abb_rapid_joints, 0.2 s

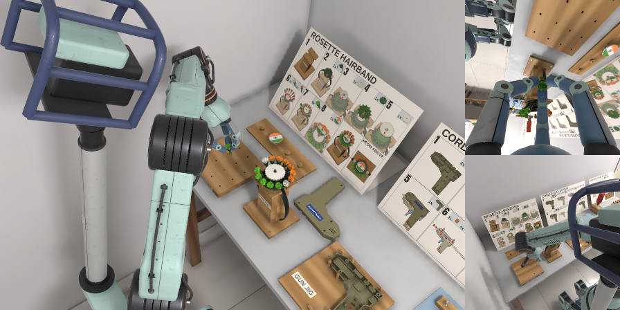R joints -54 9 96 -30 82 68, 325 264 988, 17 -36 -92, 98 -5 20, 14, tips 0 -15 146, 13 7 146, -13 7 146. Torso joints 121. Base. Camera -145 -451 1959, 36 53 -76, 83 -56 0
MoveAbsJ [-53.9,8.6,96.2,-30.2,81.8,67.6], vmax, fine, tool0;
g_MoveTo 14.0;
Set_thumb [0.0,-15.4,146.0];
Set_index [13.2,7.3,146.3];
Set_middle [-12.6,7.2,146.1];
Set_torso [121.4];
Set_base [0.0,0.0,0.0];

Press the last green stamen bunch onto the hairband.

MoveAbsJ [-52.8,5.9,97.9,-35.7,86.8,67.0], vmax, fine, tool0;
g_MoveTo 0.0;
Set_thumb [0.0,-13.8,145.3];
Set_index [10.7,6.0,145.3];
Set_middle [-10.3,5.8,145.2];
